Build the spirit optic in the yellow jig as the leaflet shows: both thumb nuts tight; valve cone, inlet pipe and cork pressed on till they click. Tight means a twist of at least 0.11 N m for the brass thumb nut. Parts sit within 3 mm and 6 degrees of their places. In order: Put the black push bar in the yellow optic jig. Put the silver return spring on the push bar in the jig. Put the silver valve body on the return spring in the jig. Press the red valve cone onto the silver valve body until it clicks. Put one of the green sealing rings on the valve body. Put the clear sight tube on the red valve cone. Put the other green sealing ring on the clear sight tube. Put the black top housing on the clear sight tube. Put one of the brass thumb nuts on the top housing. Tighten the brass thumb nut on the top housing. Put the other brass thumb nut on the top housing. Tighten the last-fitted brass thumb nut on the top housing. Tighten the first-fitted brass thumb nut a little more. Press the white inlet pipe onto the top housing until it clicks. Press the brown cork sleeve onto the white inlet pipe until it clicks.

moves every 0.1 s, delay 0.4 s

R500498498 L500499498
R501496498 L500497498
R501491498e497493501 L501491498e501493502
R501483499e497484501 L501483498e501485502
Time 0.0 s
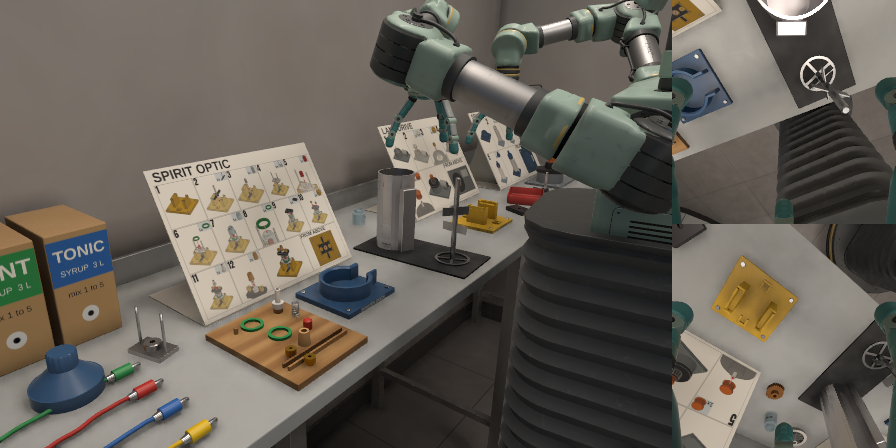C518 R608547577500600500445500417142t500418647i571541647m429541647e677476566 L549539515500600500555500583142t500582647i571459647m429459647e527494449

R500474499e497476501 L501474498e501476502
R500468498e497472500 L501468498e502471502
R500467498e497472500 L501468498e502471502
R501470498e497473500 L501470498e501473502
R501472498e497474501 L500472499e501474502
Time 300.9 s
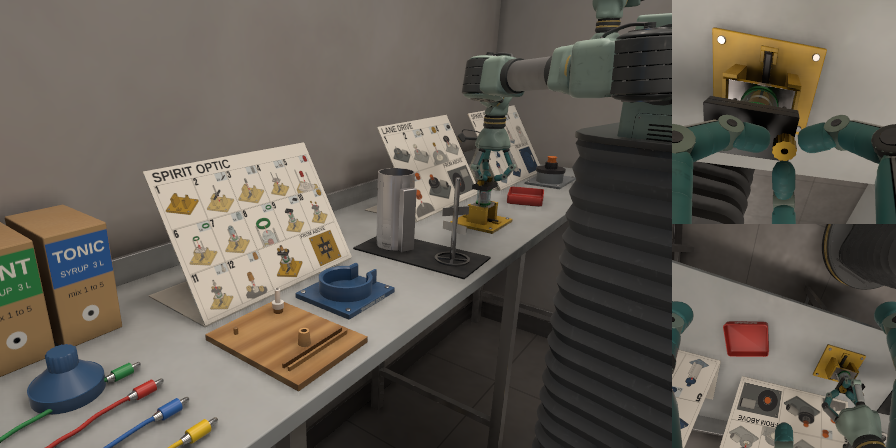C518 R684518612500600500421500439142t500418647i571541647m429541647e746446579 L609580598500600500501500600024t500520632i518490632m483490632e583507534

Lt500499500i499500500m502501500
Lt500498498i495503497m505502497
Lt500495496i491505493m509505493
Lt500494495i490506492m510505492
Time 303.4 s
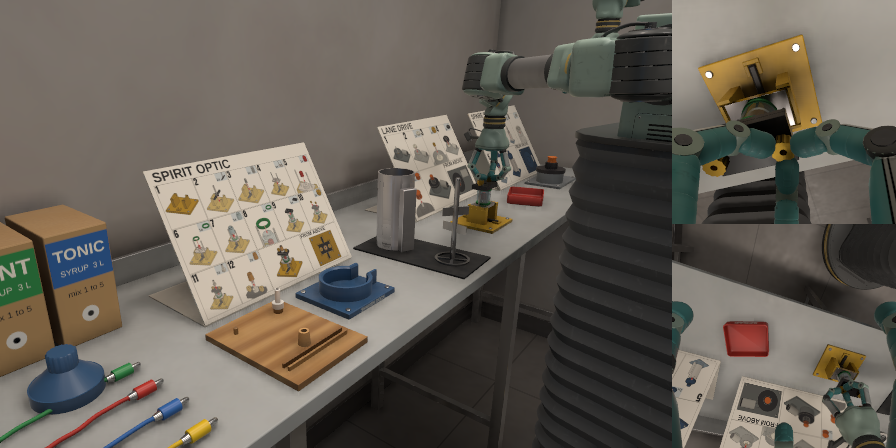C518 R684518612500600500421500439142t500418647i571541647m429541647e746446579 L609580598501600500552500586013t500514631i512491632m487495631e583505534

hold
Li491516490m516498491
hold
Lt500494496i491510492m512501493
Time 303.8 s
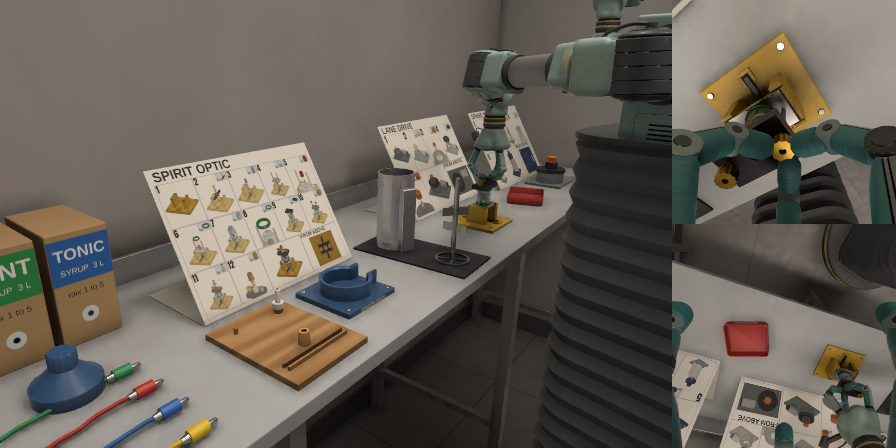C518 R684518612500600500421500439142t500418647i571541647m429541647e746446579 L609580598501600500571500571013t500514631i512490632m486497632e583505534

Lt500498499i497505498m504499498
Lt500501500i501500500m499500500
Lt500502500i502499500m498499500
Lt500504500i504498500m497498500
Lt500504500m497498500
Lm498498500
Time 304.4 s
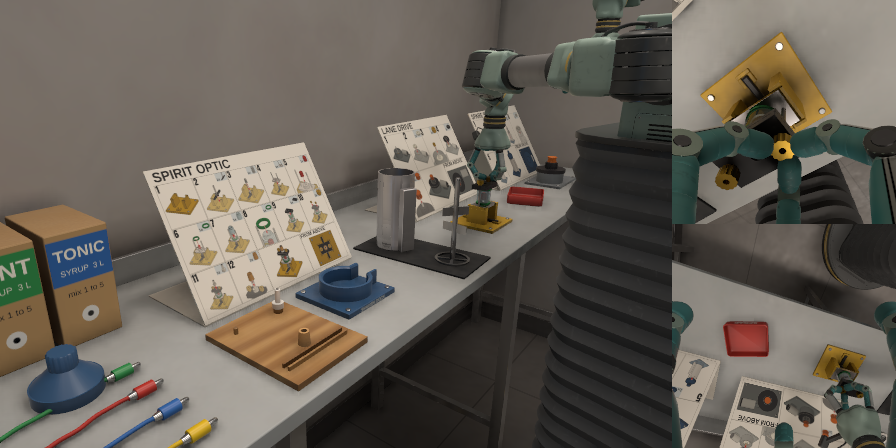C518 R684518612500600500421500439142t500418647i571541647m429541647e746446579 L609580598500600500571500570013t500514631i512489632m486497632e583505534

Li502501500m498497500
L500497498m499496500
L499489497500501500500t500501501i502502500m499496501
L497482495500503500500m500497501
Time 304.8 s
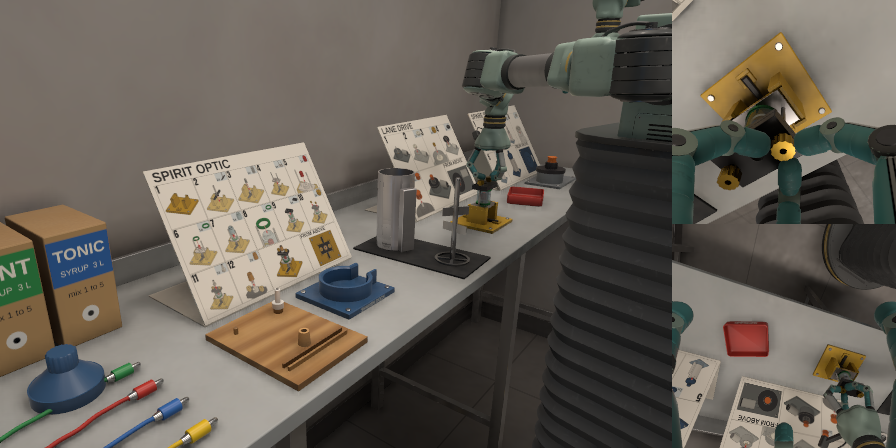C518 R684518612500600500421500439142t500418647i571541647m429541647e746446579 L609580598501600500571500570021t500518631i515488632m483495632e583505534

L490483486500508500500
L484489477500514500500m500499500
L478496472500518500500
L478502472500519500500
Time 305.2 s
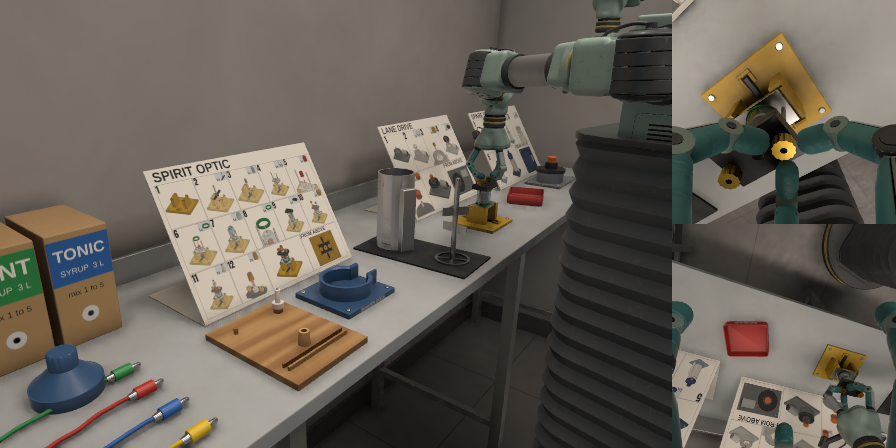C518 R684518612500600500421500439142t500418647i571541647m429541647e746446579 L609578598500600500572500570024t500520632i517489632m482491632e582503534

L484509480500514500500
L492515489
L498513495
L501507498
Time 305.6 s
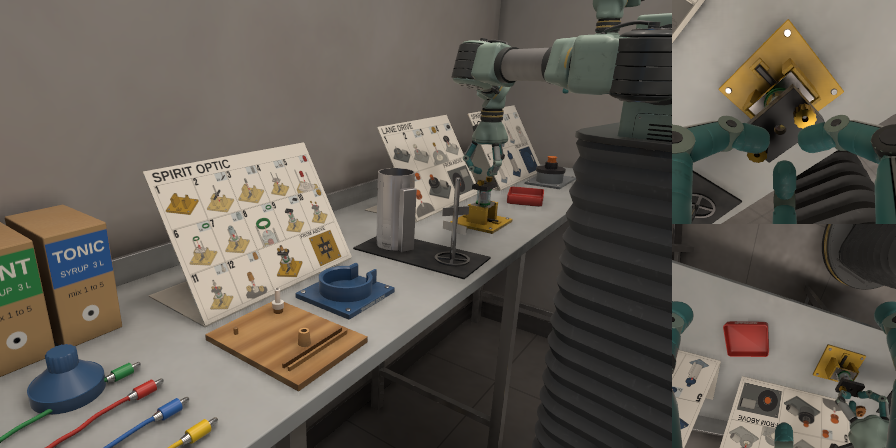C518 R684518612500600500421500439142t500418647i571541647m429541647e746446579 L603575591500600500582500557024t500520632i517490632m482490633e572499528

hold
hold
hold
hold
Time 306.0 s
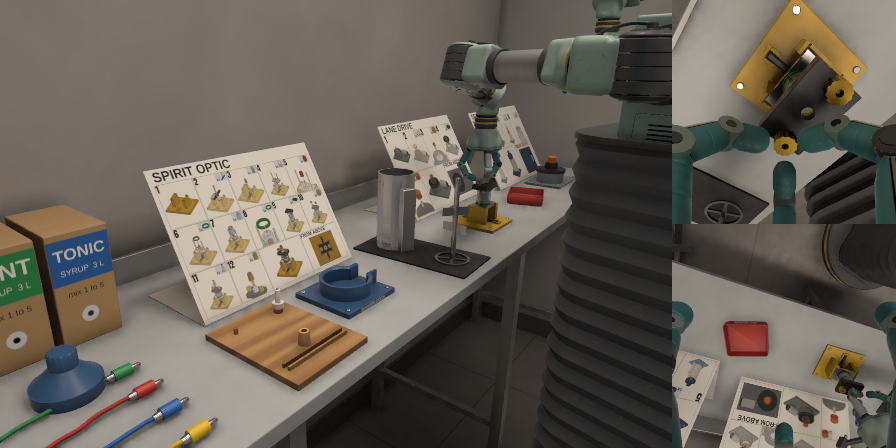C518 R684518612500600500421500439142t500418647i571541647m429541647e746446579 L600579588500600500587500549024t500520632i517490632m482490633e569502527

hold
Lt500495500i496503500m504502500
hold
Lm504502500
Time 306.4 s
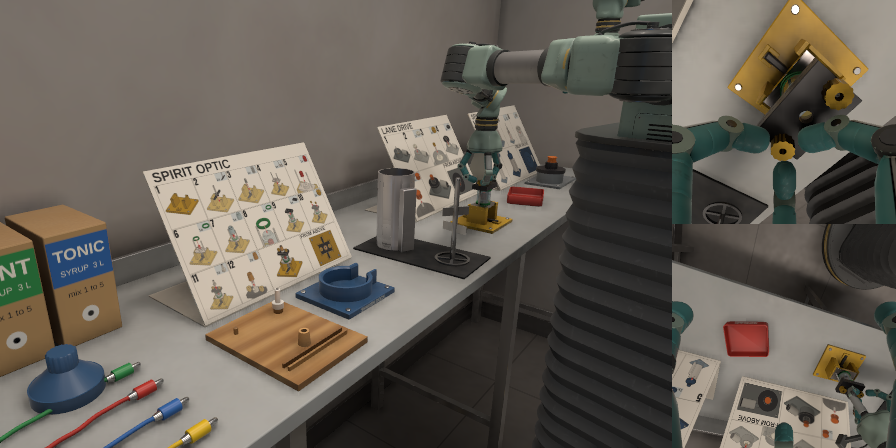C518 R684518612500600500421500439142t500418647i571541647m429541647e746446579 L601580588500600500587500549024t500520632i517490632m482490632e569502527

Lt500496500i496502500m504502500
Lt500500499i498501498m502501498
Lt500497497i494503496m505503496
L499499498t500495496i491505493m508504494
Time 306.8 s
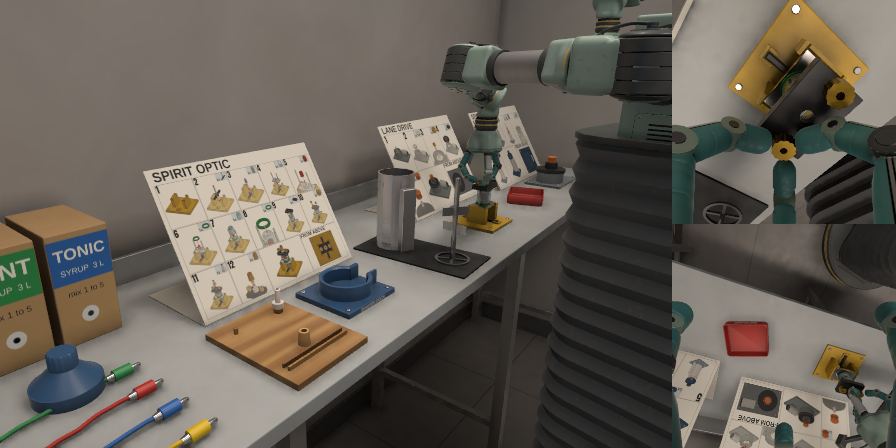C518 R684518612500600500421500439142t500418647i571541647m429541647e746446579 L601580588500600500587500549017t500516632i515492633m485492633e570502527

Lt500494496i491506494m508505494
L500498499500504500500m508504495
L500498499500512500500
L500498499500522500500
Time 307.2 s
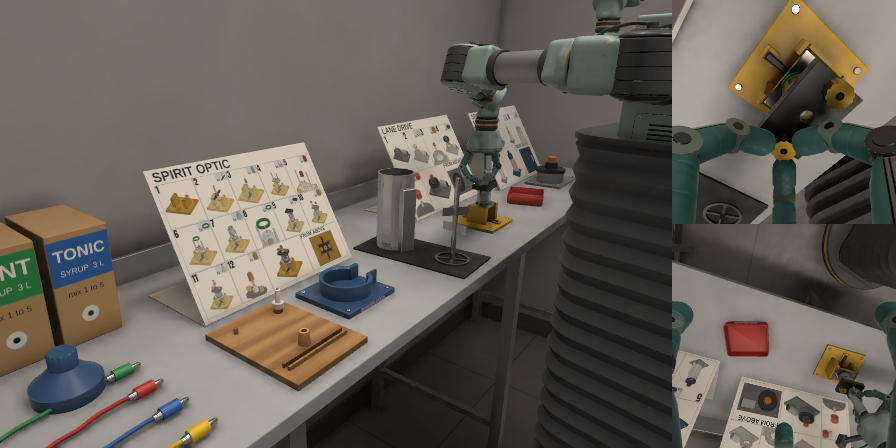C518 R684518612500600500421500439142t500418647i571541647m429541647e746446579 L601580588500600500587500549014t500515631i513492632m487493631e570502527

L500498498500531500500
L500498498500537500500e503501502
L500498498501540500500
L500498498501537500500
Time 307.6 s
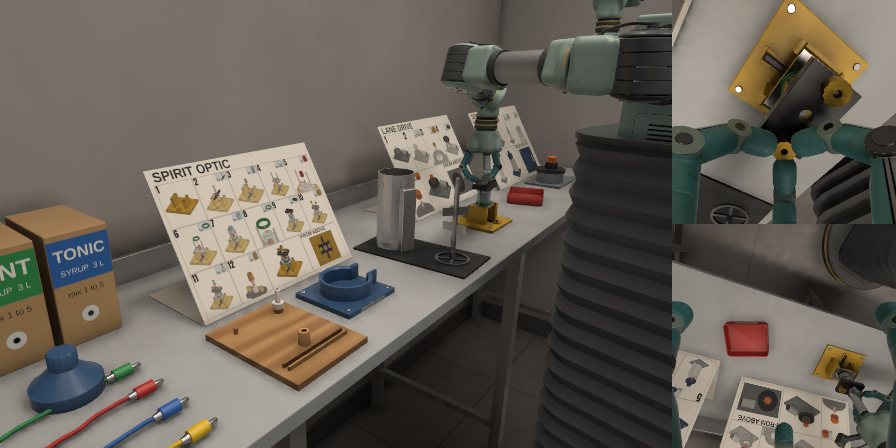C518 R684518612500600500421500439142t500418647i571541647m429541647e746446579 L600580588500600500593500538013t500515631i512493631m487494631e570501527

L500498498500532500500
L500498498500523500500
L500499498500513500500i494507494m509501495
Lt500494497i494508494m510501495
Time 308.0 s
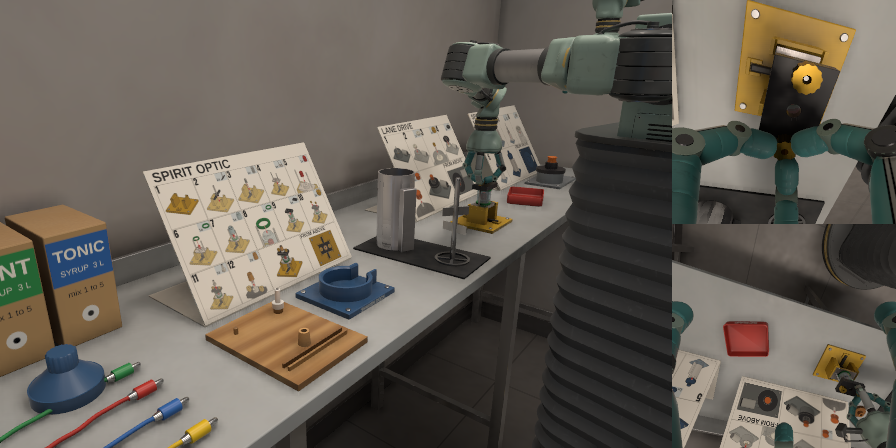C518 R684518612500600500421500439142t500418647i571541647m429541647e746446579 L600580588500600500599500488013t500515631i511492631m487495631e570501527

Lt500493496i493509493m511502494
Lt500492495i491510491m513503492
hold
Li491511491
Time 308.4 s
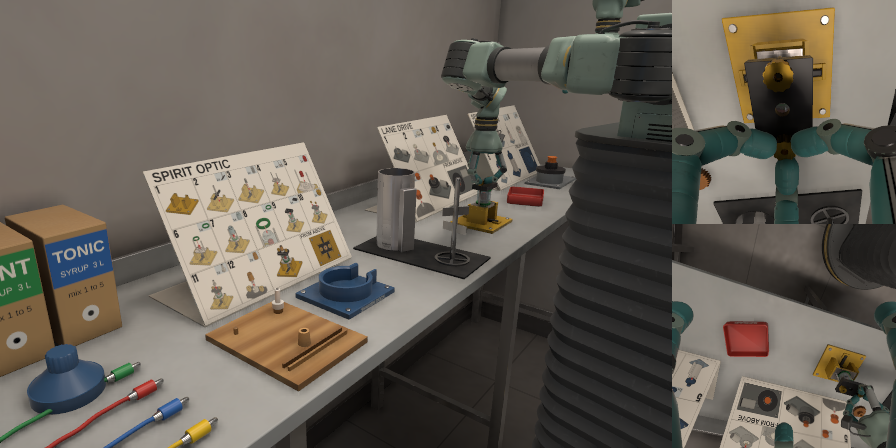C518 R684518612500600500421500439142t500418647i571541647m429541647e746446579 L600580588500600500596500473013t500515631i511491631m487495631e570500527

L500498498500502500500
L500498498500510500500
L500498498500519500500
L500498498500526500500
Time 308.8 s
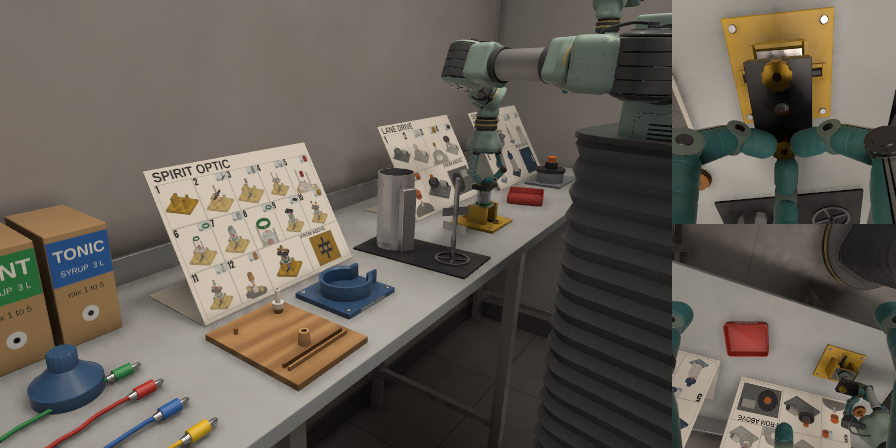C518 R684518612500600500421500439142t500418647i571541647m429541647e746446579 L600580588500600500596500473012t500514631i512492631m487494631e570500527

L500498498500527500500
L500498498500519500500
hold
hold
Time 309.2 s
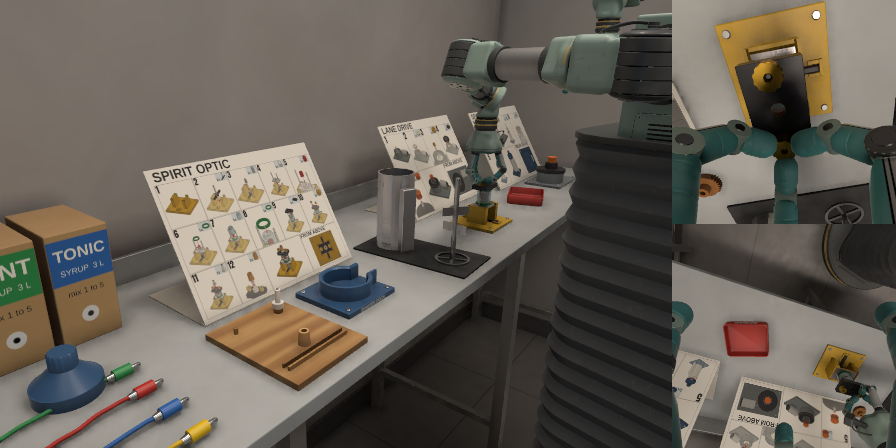C518 R684518612500600500421500439142t500418647i571541647m429541647e746446579 L600580588500600499590500456012t500515631i512492631m487495631e570499527

L500498498501501500500
hold
Li491512490m513502492
L500499498500502500500
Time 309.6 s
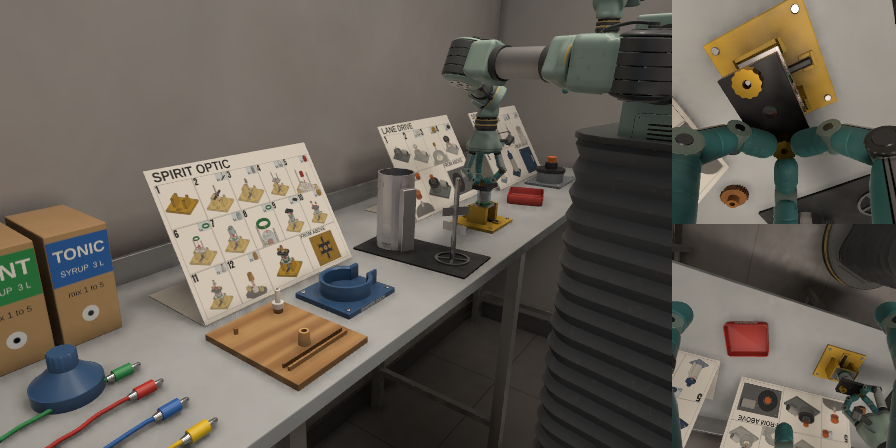C518 R684518612500600500421500439142t500418647i571541647m429541647e746446579 L600580588500600499581500442012t500515631i512492631m487495631e571499528

L500499498500510500500
L500499498500519500500
L500498498500526500500
L500498498500527500500
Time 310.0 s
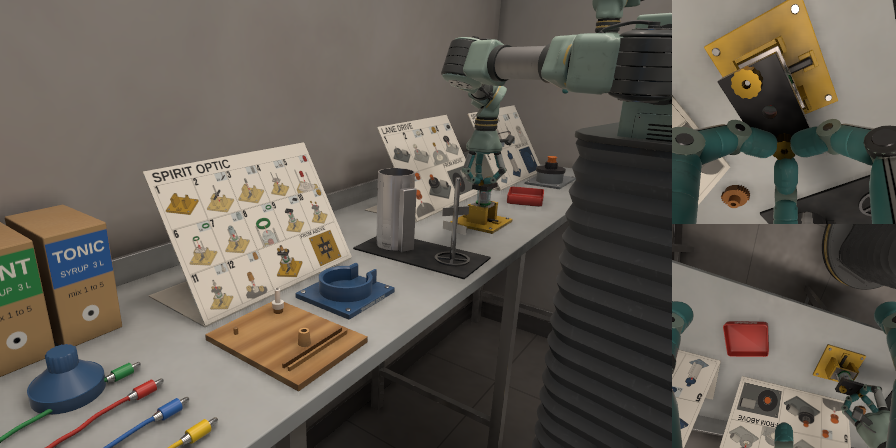C518 R684518612500600500421500439142t500418647i571541647m429541647e746446579 L600580588500600500581500441012t500515631i512492632m488494631e570499527

L500498498500519500500
L500498498500510500500
hold
hold
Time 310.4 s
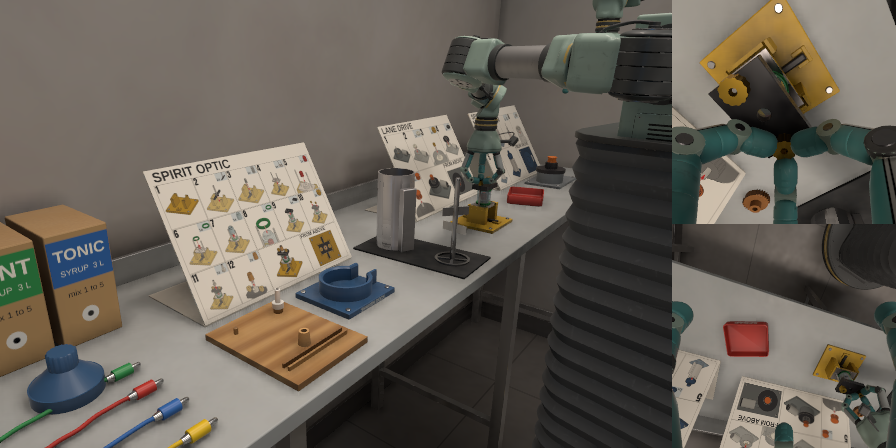C518 R684518612500600500421500439142t500418647i571541647m429541647e746446579 L600580588500600500563500423012t500515631i512492632m488494631e571498528

hold
Lt500496498i495506496m507501497
Lt500500499i499500500m501500500
Lt500502500i501499500m499499500
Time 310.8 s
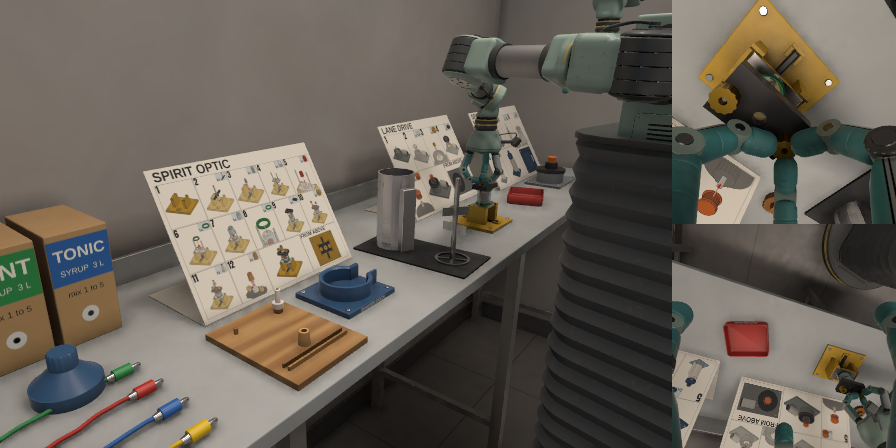C518 R684518612500600500421500439142t500418647i571541647m429541647e746446579 L600580588500600500557500418012t500515631i512492632m488494631e571498528

L500499498t500503500i503499500m498499500
Lt500504500i504499499m497498499
hold
Li502499500
Lt500501501m498498501
L500499498500494500500t500501501i501499501
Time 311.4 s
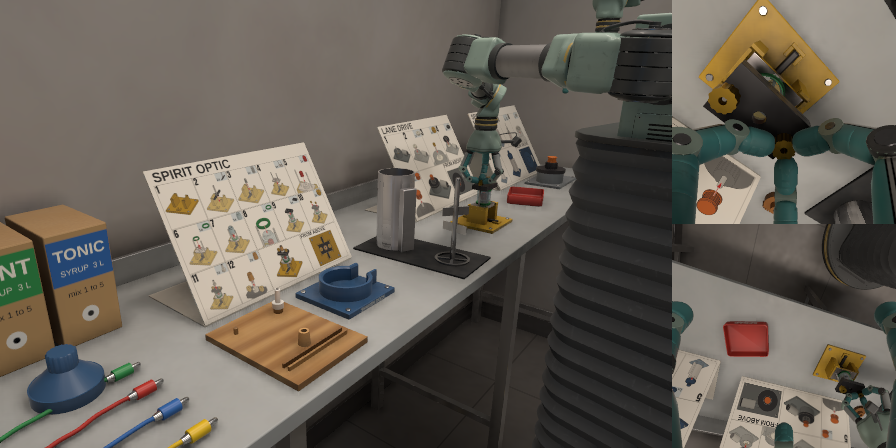C518 R684518612500600500421500439142t500418647i571541647m429541647e746446579 L600580588500600500556500417017t500517631i514491632m486494632e571498528

L500499498500482500500m499498501
L500498498500468500500i501500501
L500498498500455500500
L500498498501447500500
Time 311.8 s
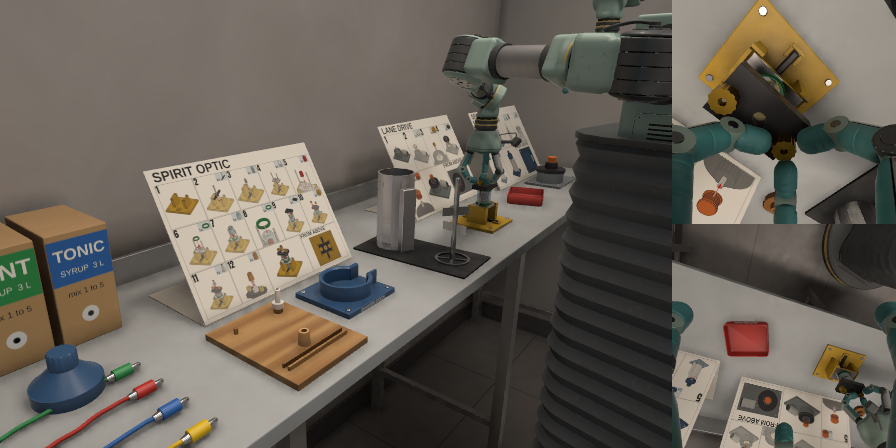C518 R684518612500600500421500439142t500418647i571541647m429541647e746446579 L600580588500600500557500418023t500520632i516490632m483491632e571498528

L500499498501443500500
L500499498500442500500
L500499498500442500500e501511501
L500498499500447500500
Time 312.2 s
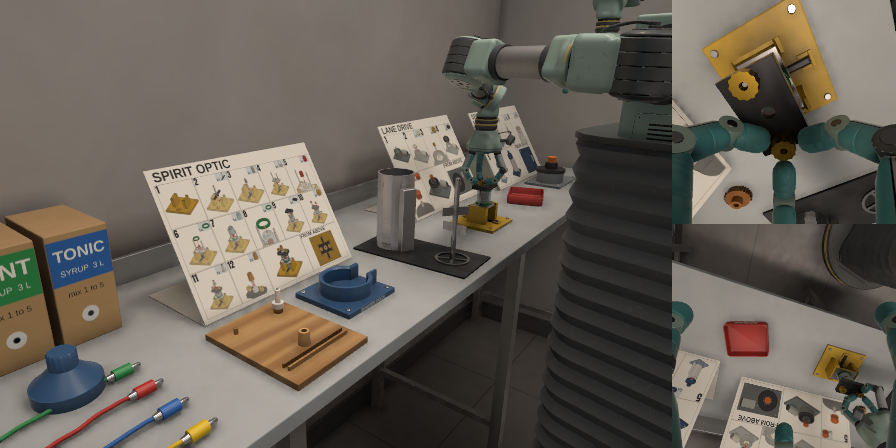C518 R684518612500600500421500439142t500418647i571541647m429541647e746446579 L601580588500600500592500462024t500520632i517490633m483490632e570499528

L500499498500454500500
L500499498500467500500
L500499498500481500500
hold
